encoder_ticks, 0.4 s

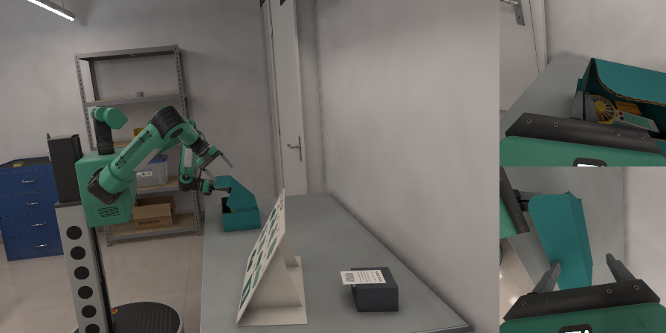R joints 132 24 -115 117 85 -72 8, 562 -72 245, 58 -7 -81, 80 -10 59, 90. L joints 111 20 -129 129 13 -85 129, 587 55 129, 96 -11 -27, -11 -99 3, 2. Torso joints 504. Base. Camera 391 -1899 647, 16 97 -21, 98 -18 -9
3552,2327,745,3384,3017,1226,2144,90,3314,2273,577,3510,2197,1076,3514,2,504,0,0,2048

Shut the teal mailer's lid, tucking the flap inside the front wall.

3543,2323,741,3387,3002,1231,2158,90,3315,2277,579,3509,2209,1088,3513,0,503,0,0,2048
